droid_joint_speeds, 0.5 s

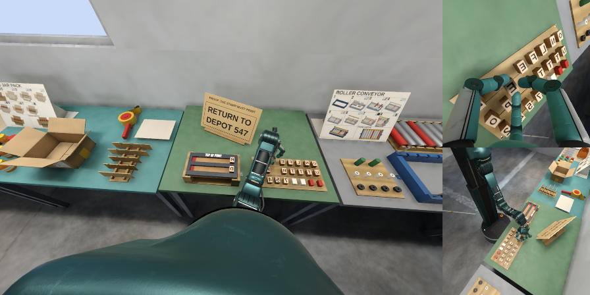R joints 8 26 93 3 -84 120, 585 -140 897, 12 -53 -84, -76 -59 27, 24, tips 0 -23 152, 11 6 148, -22 13 151. Torso joints 668. Base. Camera 101 19 1554, 57 16 -81, 27 -96 0

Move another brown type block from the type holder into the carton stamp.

[-0.51, -0.08, 0.52, -0.29, -0.47, 0.39, 0.94, 0.000, 0.000, 0.000, 0.000, 0.000, 0.000, 0.000, 0.000, 0.000, 0.000, 0.000, 0.000, 0.000]
